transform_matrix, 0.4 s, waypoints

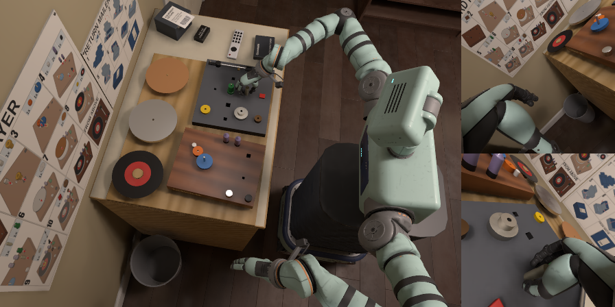R 525 -281 58, 0 0 -100, 97 26 0, 22, tips 13 22 104, 20 57 105, 6 56 105. L 430 358 192, 0 0 -100, -100 0 0, 81, tips 13 10 103, 18 -89 104, 3 -90 105. Base. Camera 521 422 1095, 2 -39 -92, -99 -16 4
right matrix: -0.259 0.966 -0.004 0.525 0.966 0.259 0.000 -0.281 0.001 -0.004 -1.000 0.058; gripper: 0.022; thumb: 0.013 0.022 0.104; index: 0.020 0.057 0.105; middle: 0.006 0.056 0.105
left matrix: 0.001 -1.000 -0.001 0.430 -1.000 -0.001 0.005 0.358 -0.005 0.001 -1.000 0.192; gripper: 0.081; thumb: 0.013 0.010 0.103; index: 0.018 -0.089 0.104; middle: 0.003 -0.090 0.105
base: 0.000 0.000 0.000

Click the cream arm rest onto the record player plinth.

right matrix: -0.259 0.966 -0.004 0.525 0.966 0.259 -0.001 -0.281 0.000 -0.004 -1.000 0.058; gripper: 0.010; thumb: 0.013 0.028 0.104; index: 0.020 0.051 0.105; middle: 0.006 0.047 0.105
left matrix: 0.001 -1.000 -0.001 0.430 -1.000 -0.001 0.004 0.358 -0.004 0.001 -1.000 0.192
